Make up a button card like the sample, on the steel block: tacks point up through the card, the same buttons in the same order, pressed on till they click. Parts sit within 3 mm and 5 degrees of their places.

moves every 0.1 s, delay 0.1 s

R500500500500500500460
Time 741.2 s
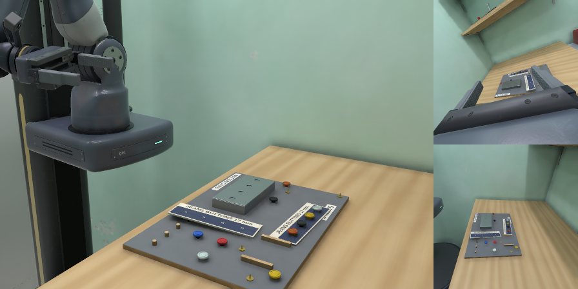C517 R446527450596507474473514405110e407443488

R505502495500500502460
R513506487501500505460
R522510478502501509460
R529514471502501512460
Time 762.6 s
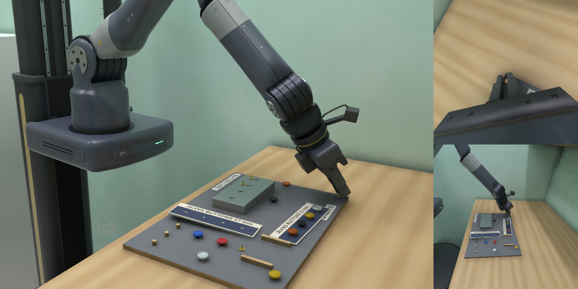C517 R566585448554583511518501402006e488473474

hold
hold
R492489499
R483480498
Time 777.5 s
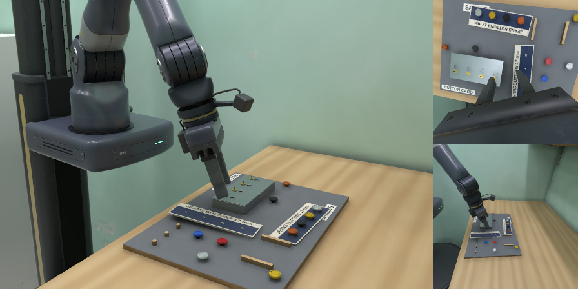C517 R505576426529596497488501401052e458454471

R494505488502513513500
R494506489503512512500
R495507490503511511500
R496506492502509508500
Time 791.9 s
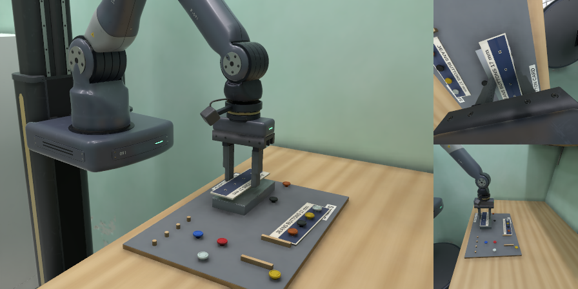C517 R514580445501600499415501553047e472456480

R499503500
R499499500
hold
hold
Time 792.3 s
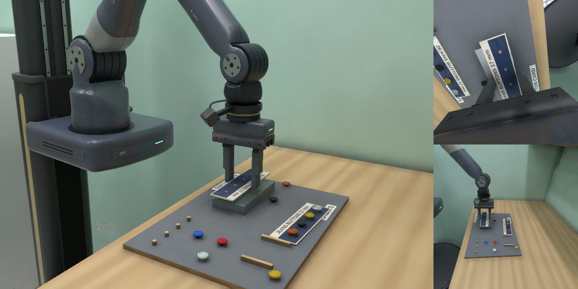C517 R514580445501600499415501553048e472456480

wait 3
R499498500
R499497500
R499497500
hold
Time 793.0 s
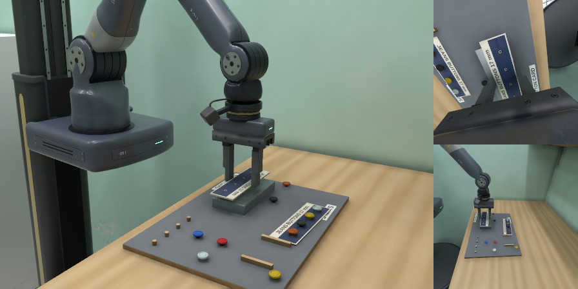C517 R514580445501600499415501553047e472456480

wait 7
R500500500
R500501500498499501500
R499502500
R499502501499500500500
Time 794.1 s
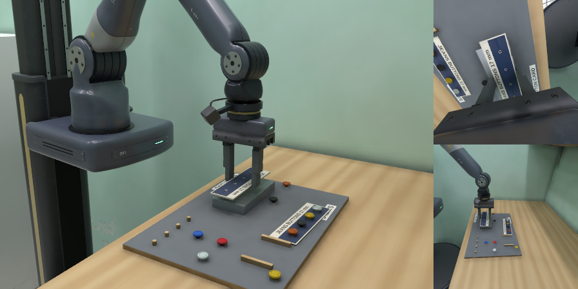C517 R514580445500600498415502552047e472456480

R499503500
R499503500
R499503500
R499503500
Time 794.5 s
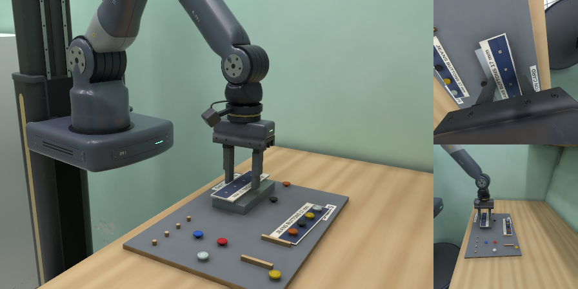C517 R514581445500600497415502552047e473456480

R499503500
hold
R499499500
hold
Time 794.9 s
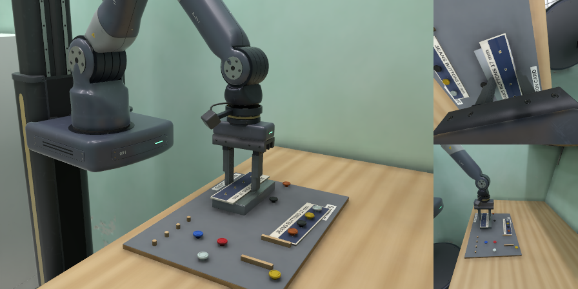C517 R514582445501600497415502552047e473457479

hold
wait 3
R500500500500500500509
hold
hold
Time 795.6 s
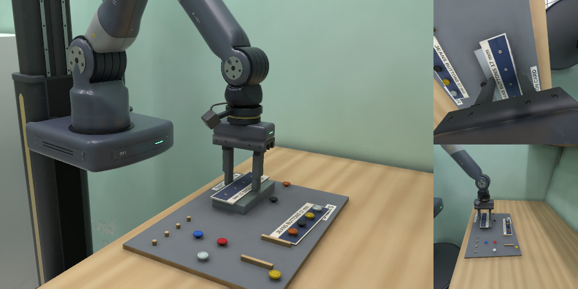C517 R514582445500600497415502552054e473457479

hold
R499499500
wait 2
R501493502499498500500
R504488504497495501500
R508489506495491502500
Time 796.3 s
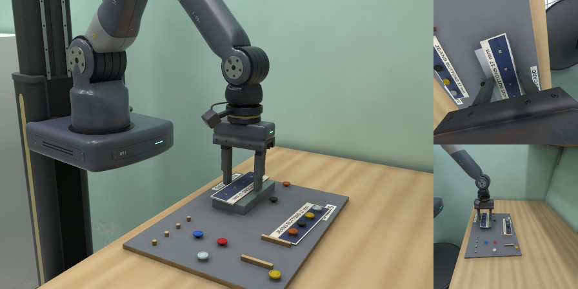C517 R514581445500600497414502551056e473456480

R512494508493488503472
R513498509491486503500
R513499510491485502500
R513499510491486501500
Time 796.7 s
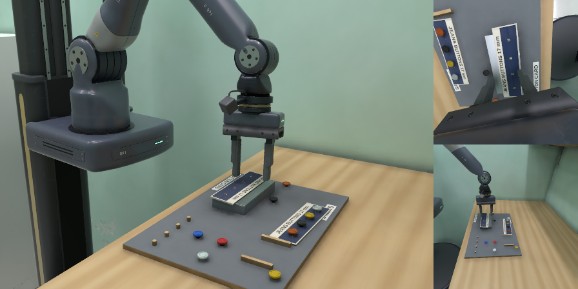C517 R519578448498599486407503536048e475455486

R513499510491486501500
R514499510490486501500
R513499510490486501500
R513499510491485501500
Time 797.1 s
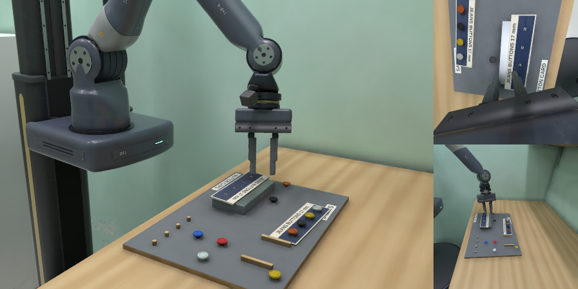C517 R527578453500595470401504511028e480455493

R513499510491485501500
R514499510491486501500
R513501510491487501500
R511503508492488500500
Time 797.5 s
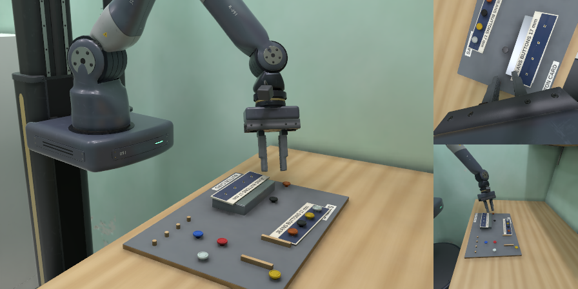C517 R532577457506591459400502491028e482456497

R510505508493489500500
R508505506495492500500
R506506505496493499500
R504504503497495499500
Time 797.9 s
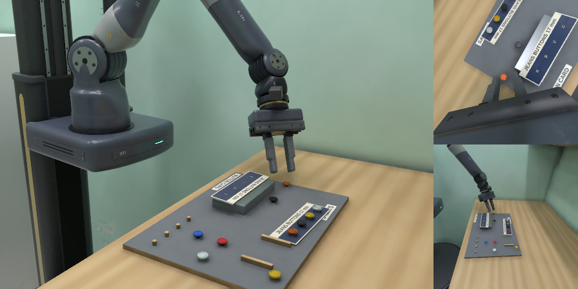C517 R537580460512586451403500475028e486458501

R502503502498497499500
R500501501
hold
hold
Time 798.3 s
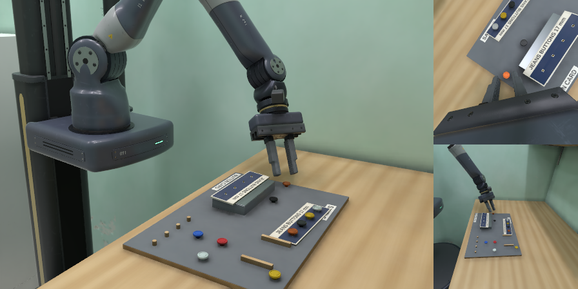C517 R539581461516585449405500470028e487459501

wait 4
R500503497
R501506494
R501506494
R501505494
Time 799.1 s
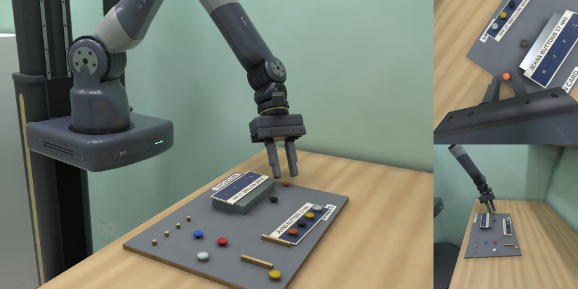C517 R539583460516585449405500470028e488460500

R500505495
R500504496
R500502498
hold
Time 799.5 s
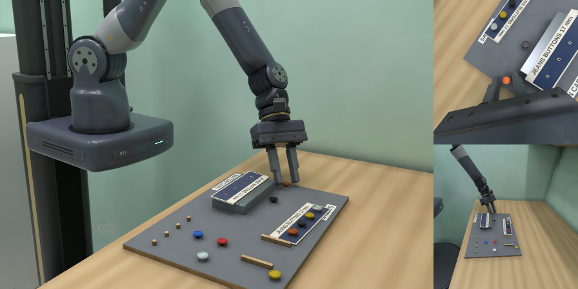C517 R540585458516585449405500470028e490462499

hold
R499499500500499500472
hold
hold
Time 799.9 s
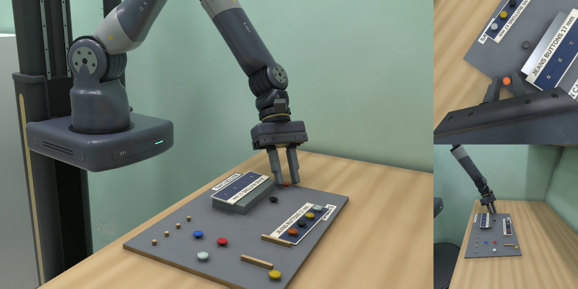C517 R540585458516585449405500470022e490462499

hold
hold
hold
R495490500500502500500
R490480500500504500500
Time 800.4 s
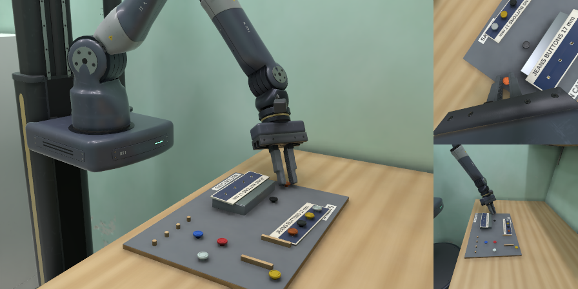C517 R539585458516585449405500470016e490462499

R481474501500507500500
R473475502499510500500
R470483502499511500500
R471496502500511500500
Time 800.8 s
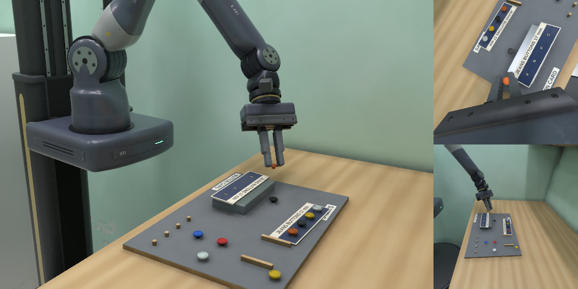C517 R531574459510584447402500481016e482455501

R475503501500510500500
R480504501500508500500
R485504501500506501500
R490503501500504501500
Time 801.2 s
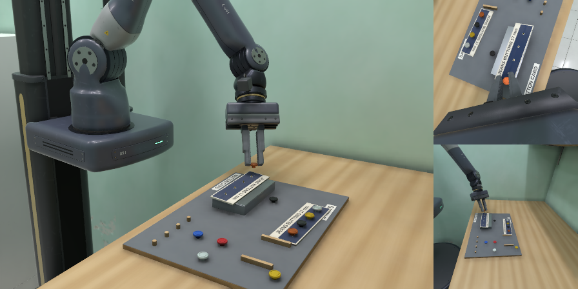C517 R521576459503584446400500495016e479453502

hold
R498500500
hold
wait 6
R500500493
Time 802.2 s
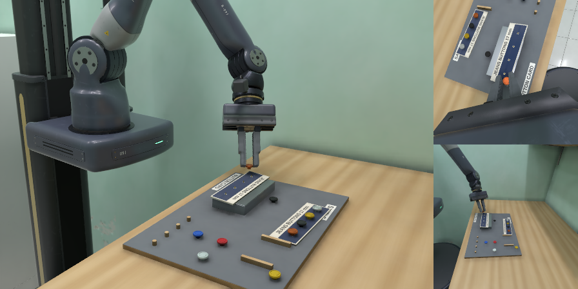C517 R519576460501584446400499497016e479453502

R502500487
R502502488
R501503493
R500502496
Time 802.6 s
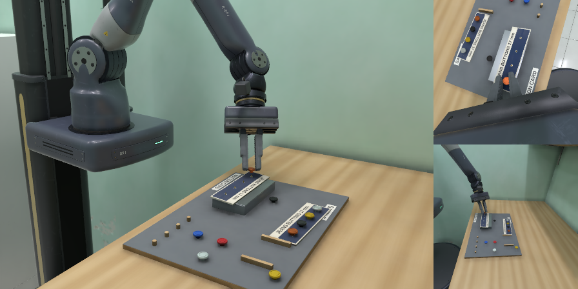C517 R520577456501584446400499497016e480454500

hold
R499499500
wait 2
R499501500
R499502500
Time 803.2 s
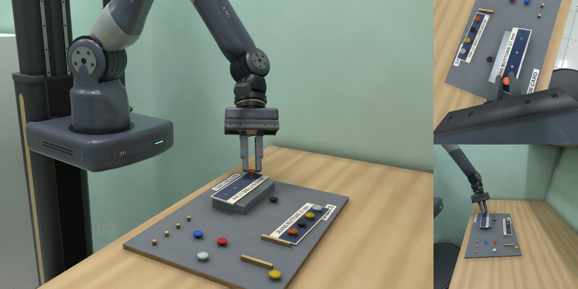C517 R520577455501584446400499497016e481454499

R499503500
R499503500
R499502500
R499502500
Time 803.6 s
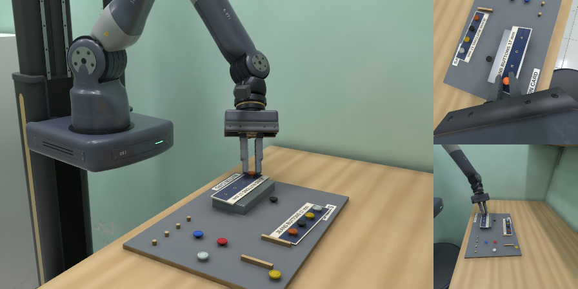C517 R520579455501584446400499497016e481455499

R499502500
R499499500
hold
hold
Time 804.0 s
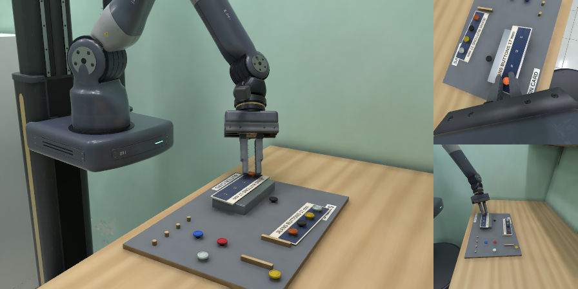C517 R520579455501584446400499497016e481455499

hold
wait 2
R499503499
R499506499
R499508500
